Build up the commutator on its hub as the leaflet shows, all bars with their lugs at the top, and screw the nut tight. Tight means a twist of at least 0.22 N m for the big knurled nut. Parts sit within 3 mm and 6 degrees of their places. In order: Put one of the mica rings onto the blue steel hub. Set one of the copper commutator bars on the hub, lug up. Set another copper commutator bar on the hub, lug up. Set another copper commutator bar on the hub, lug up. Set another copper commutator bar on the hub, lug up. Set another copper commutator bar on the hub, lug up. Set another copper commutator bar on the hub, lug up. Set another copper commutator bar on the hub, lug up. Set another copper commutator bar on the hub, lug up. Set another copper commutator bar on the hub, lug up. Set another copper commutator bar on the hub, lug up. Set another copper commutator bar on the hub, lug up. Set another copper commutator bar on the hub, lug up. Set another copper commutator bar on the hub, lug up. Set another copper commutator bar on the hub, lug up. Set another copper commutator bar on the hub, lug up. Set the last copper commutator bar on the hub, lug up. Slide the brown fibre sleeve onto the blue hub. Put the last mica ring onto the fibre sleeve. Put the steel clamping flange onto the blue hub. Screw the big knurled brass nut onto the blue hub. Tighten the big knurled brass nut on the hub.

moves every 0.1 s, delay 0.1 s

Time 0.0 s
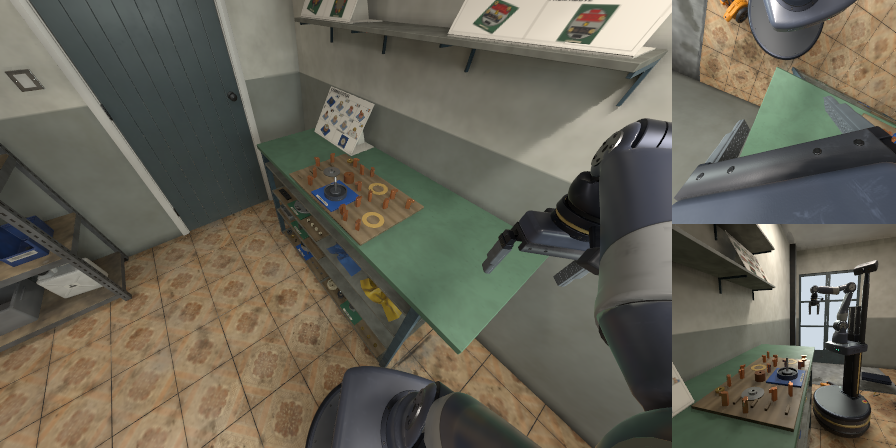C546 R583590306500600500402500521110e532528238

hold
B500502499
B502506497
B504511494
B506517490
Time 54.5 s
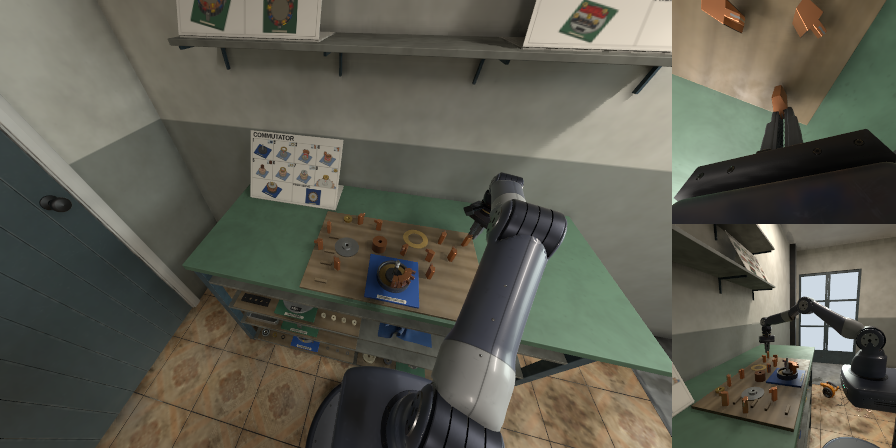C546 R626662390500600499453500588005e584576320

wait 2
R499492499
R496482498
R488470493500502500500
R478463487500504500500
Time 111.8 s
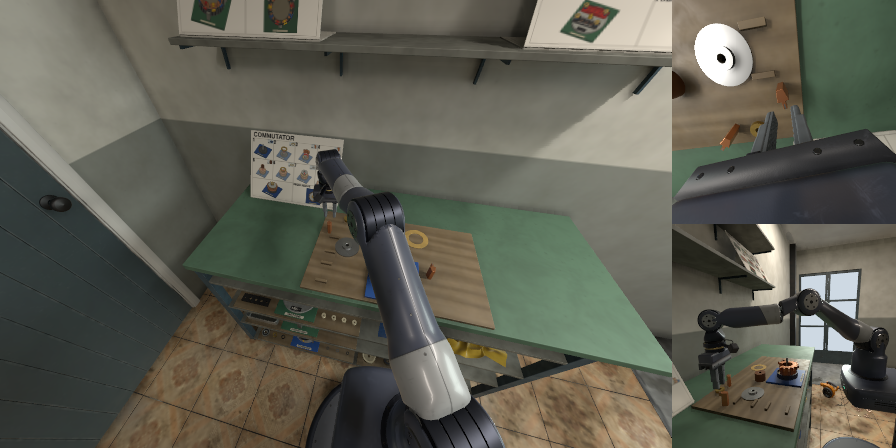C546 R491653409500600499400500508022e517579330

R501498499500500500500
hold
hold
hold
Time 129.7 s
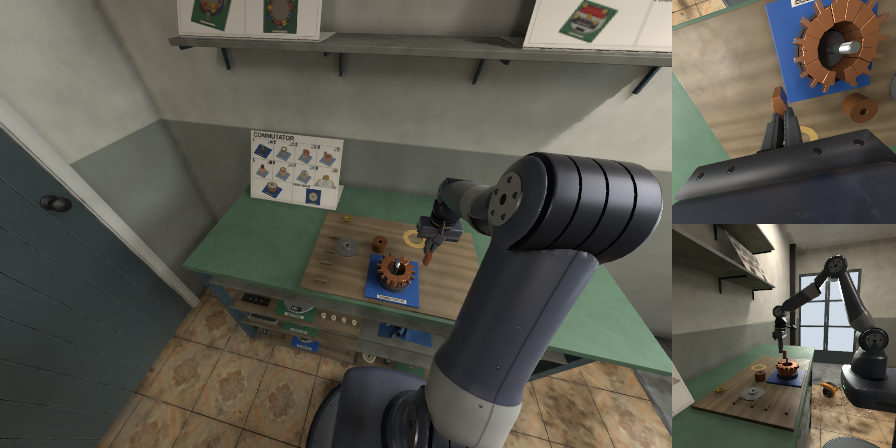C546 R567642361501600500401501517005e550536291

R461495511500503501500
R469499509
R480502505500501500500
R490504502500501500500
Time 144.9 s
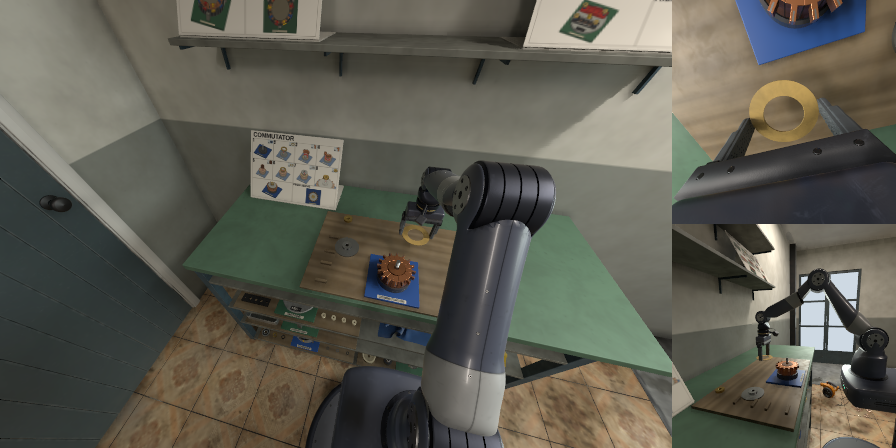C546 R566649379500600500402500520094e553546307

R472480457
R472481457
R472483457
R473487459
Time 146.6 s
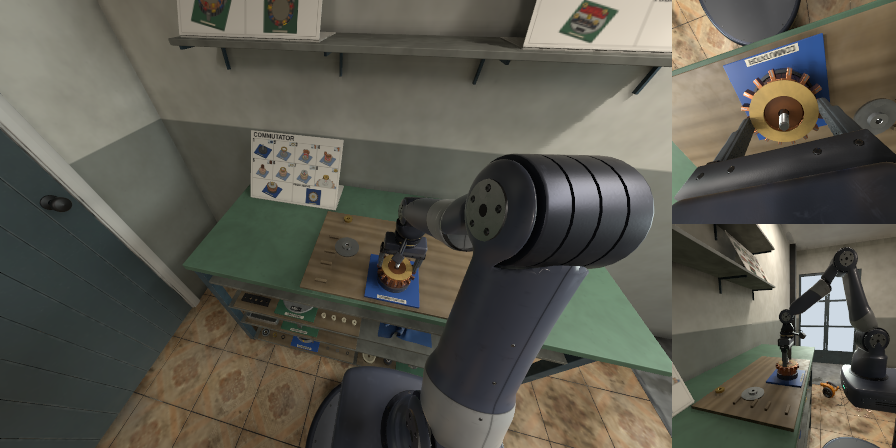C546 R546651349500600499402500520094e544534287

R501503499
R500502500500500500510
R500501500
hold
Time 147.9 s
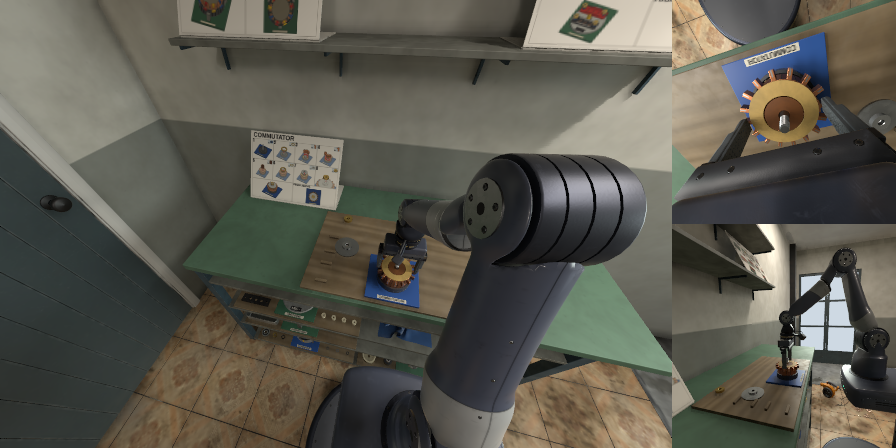C546 R546652349500600499402500520104e544534288

R500494500
R500485500500500500460
R497476502500500500460
R493472506500500500460
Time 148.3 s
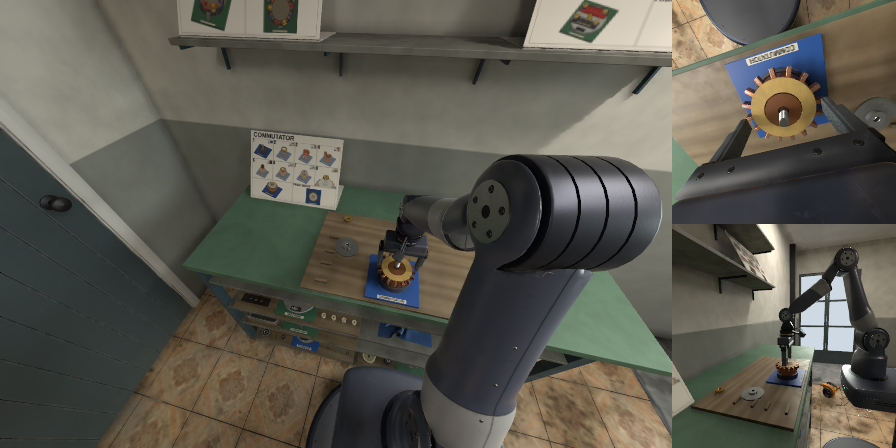C546 R545646350500600499402500520094e543533285

R482476516500500500460
R471487526500500500467
R464499533
R463509534
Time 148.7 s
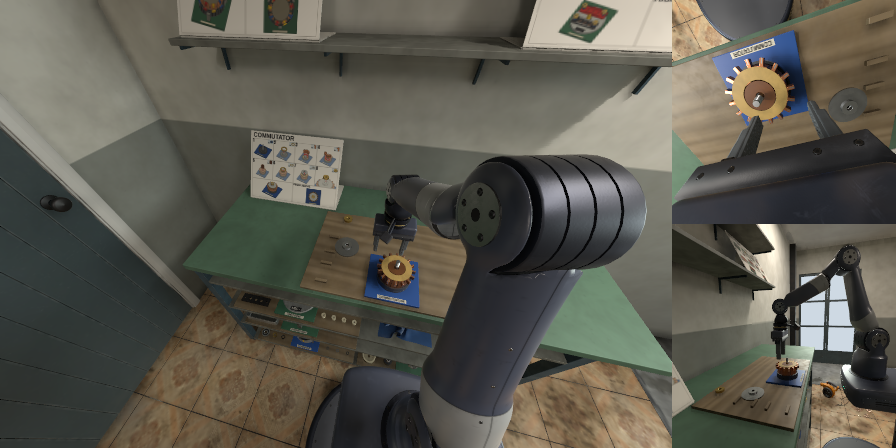C546 R534640360500600499402501520058e540535289

R462514535
R462516534
R463519533
R466523531
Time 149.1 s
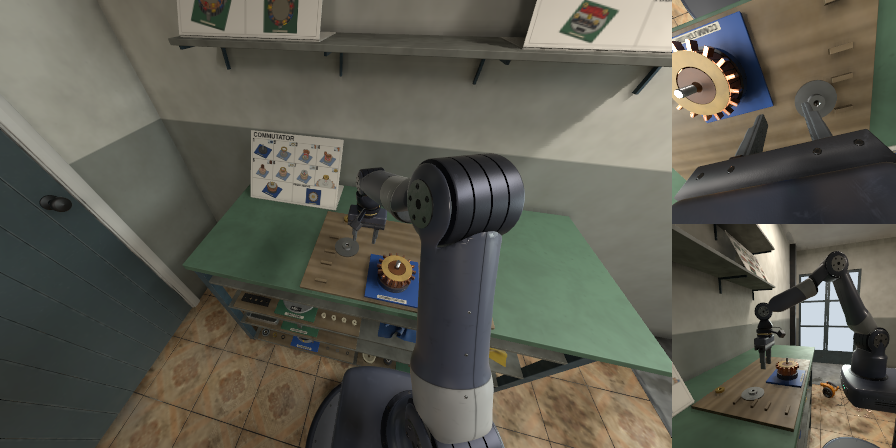C546 R517648375501600499402501520052e532544304

R473527525
R481528518
R491522509
R497514503
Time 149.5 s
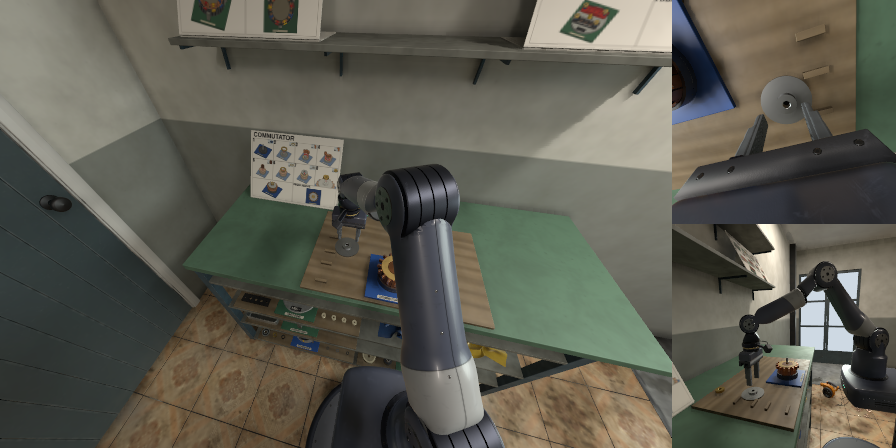C546 R508659383501600499402501520052e526554314

R500506500
hold
hold
hold
hold
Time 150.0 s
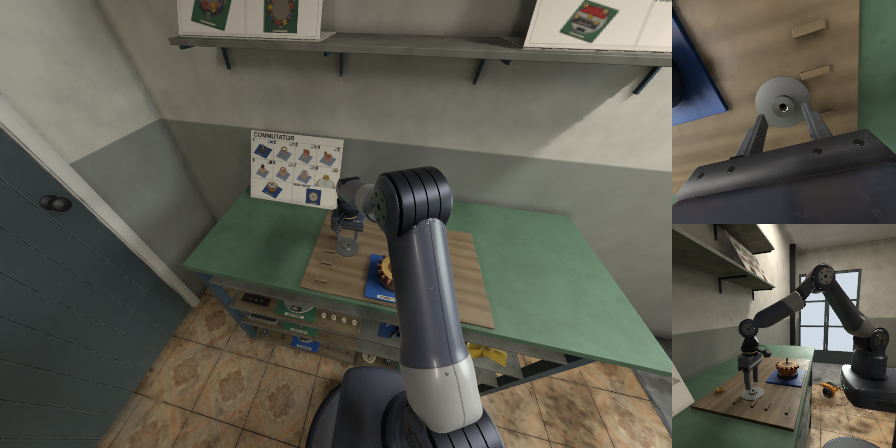C546 R508661383500600499402500520052e526555315

hold
hold
hold
R501499498
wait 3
R501507499
R502514498
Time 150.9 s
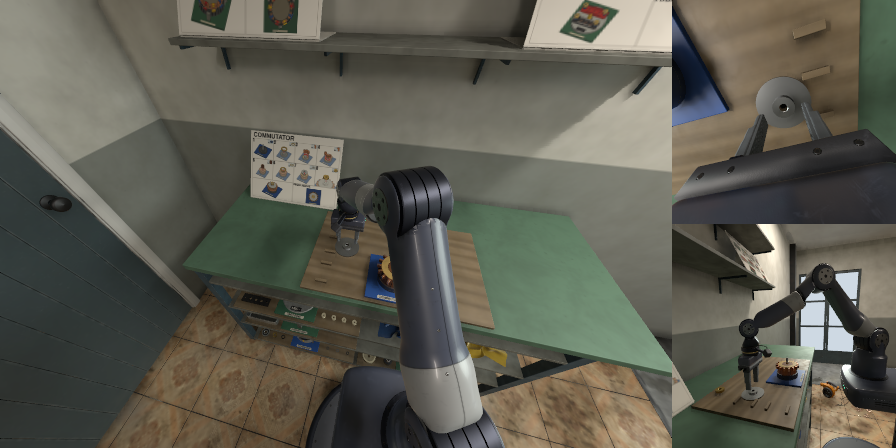C546 R508661383500600500402500520052e526555315

R502515498
R501511499
R500508499
R500506499
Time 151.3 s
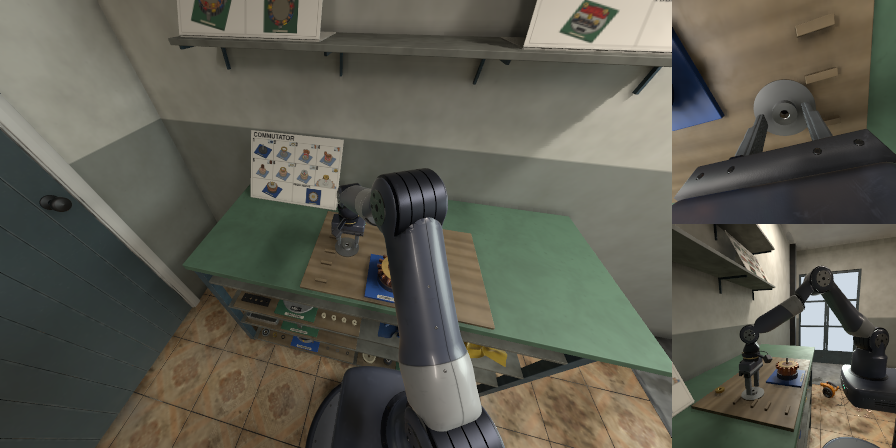C546 R508667383500600499402500520052e526558318

hold
R501500499
R501499499501500500460
R501499499501500500460
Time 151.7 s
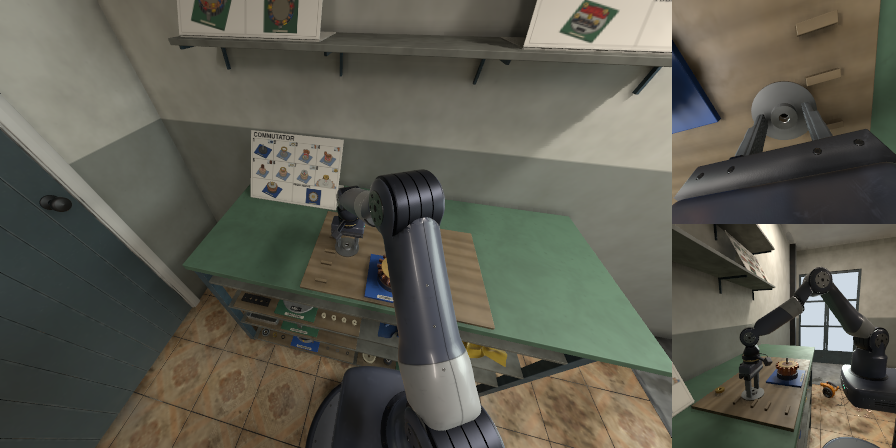C546 R508669383500600499402500520052e525558318

R501499499500500500460
R501499499500500500462
hold
hold
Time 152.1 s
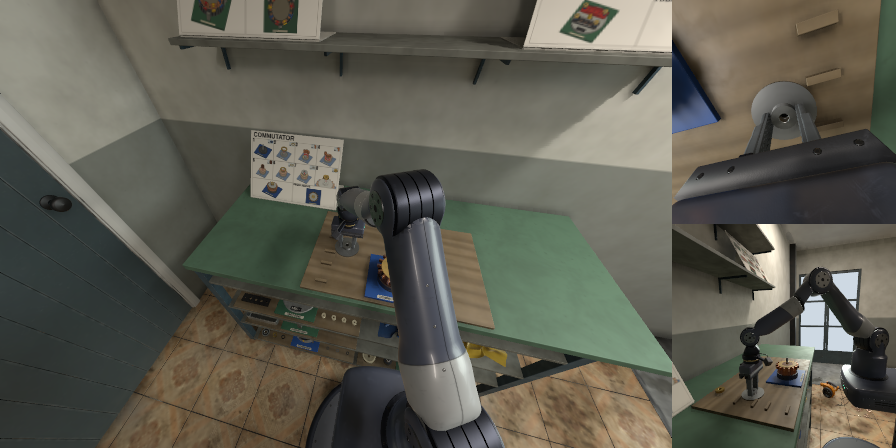C546 R508669383500600500402500520035e525558318

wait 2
R501492499
R502483498
R506471494
R513462487500499500500
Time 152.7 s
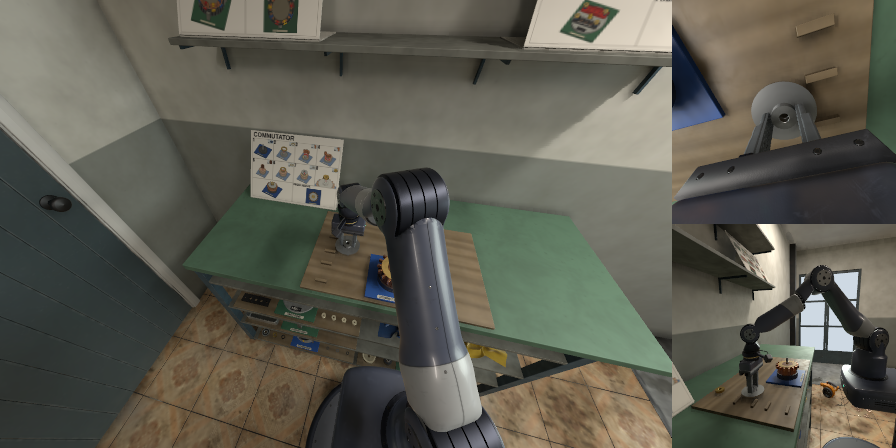C546 R509662382500600500402500520035e527554314

R521461480
R527465475500499500500
R531472472
R533477469499499500500
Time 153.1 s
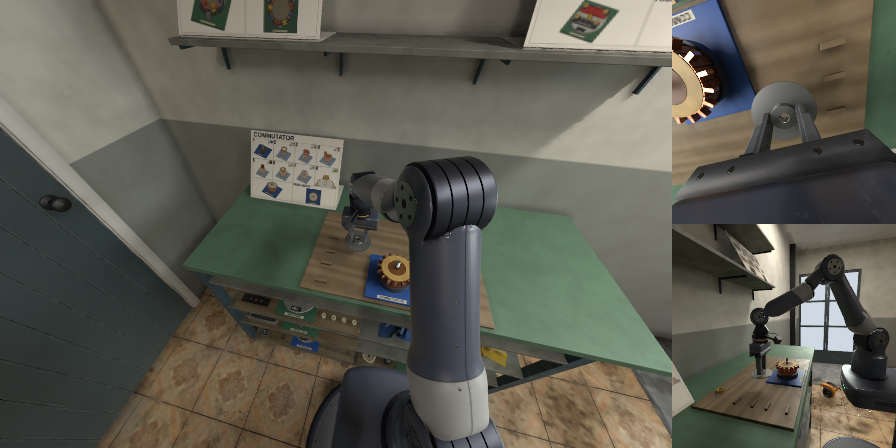C546 R520648372500600500402500518035e533543302

R534480468499498500500
R535481468500498500500
R535482467
R534484468500499500500
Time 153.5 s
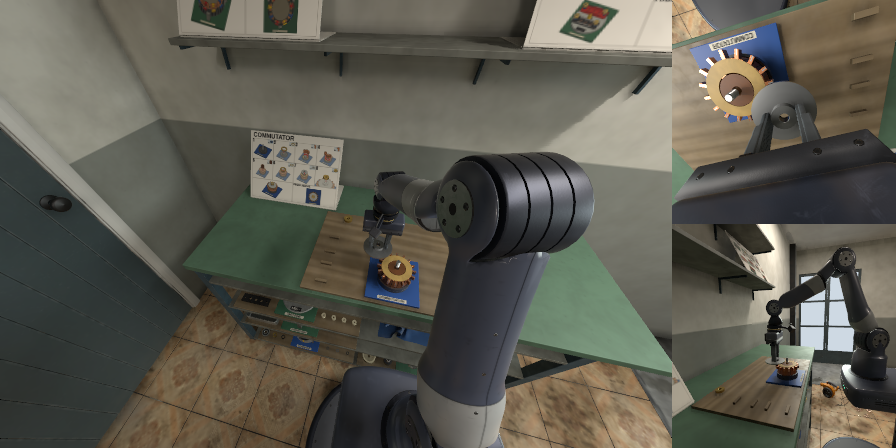C546 R535640359500600500401500516035e540534288

R531490472
R525498478500499499500
R515504486
R507506493
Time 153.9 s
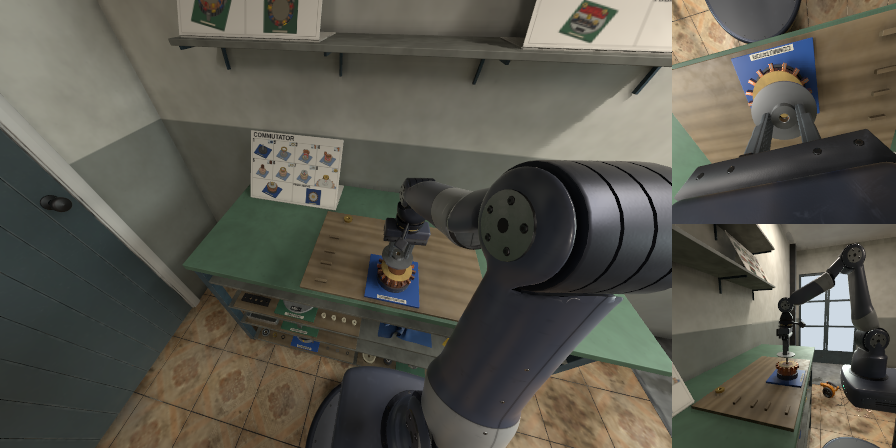C546 R545639349500600500401500515035e543531280

R502504498
hold
hold
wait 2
R501501499
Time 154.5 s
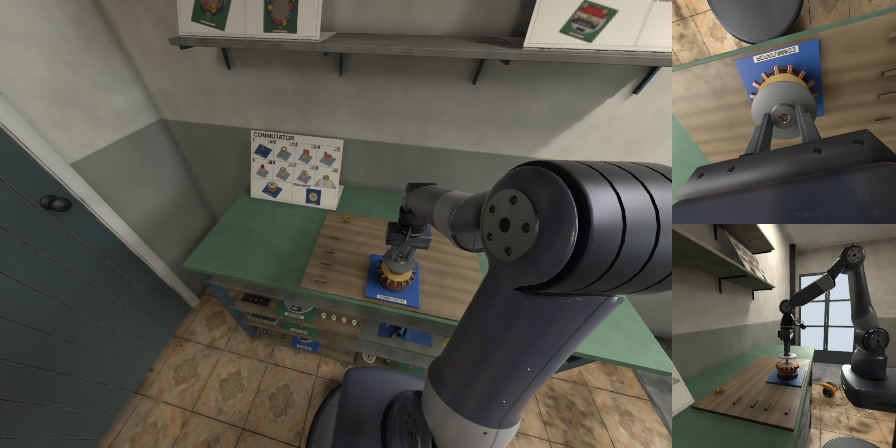C546 R546640349500600500401500515035e543531280

R501504498500500501500
R500506499
R500506499
R500508499
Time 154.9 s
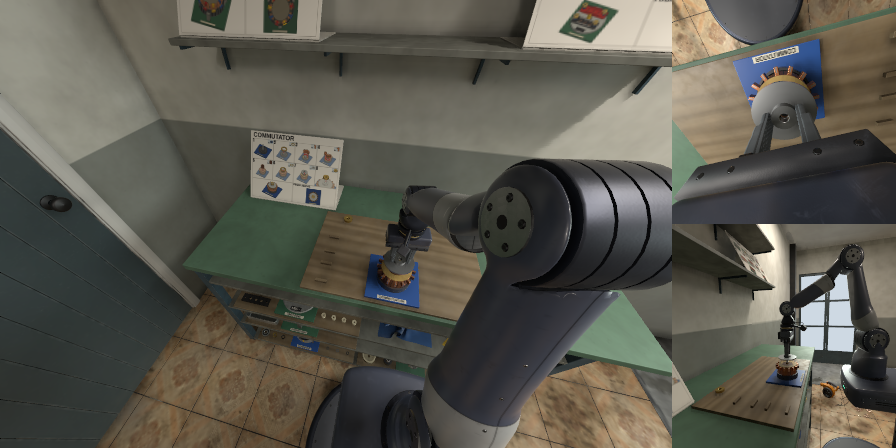C546 R546643349500600500401500515035e544532282

R501510499
R501512500
R501511499
R500509499
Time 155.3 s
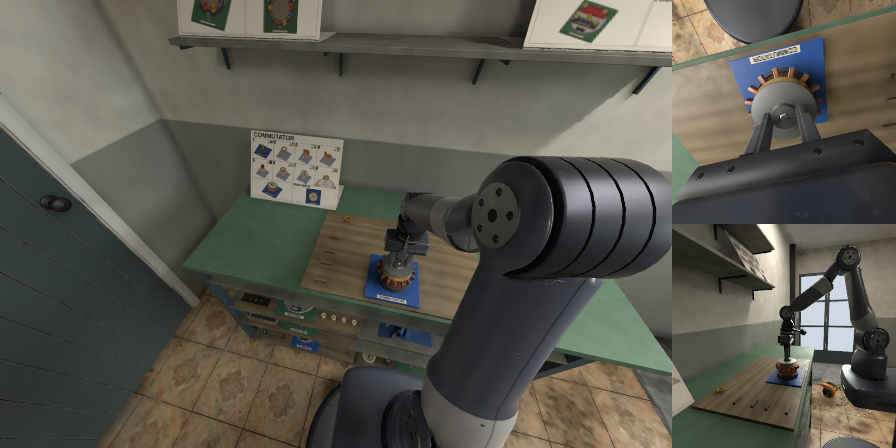C546 R546648349500600500401500515035e544533285

R500507499500500500510
hold
hold
hold
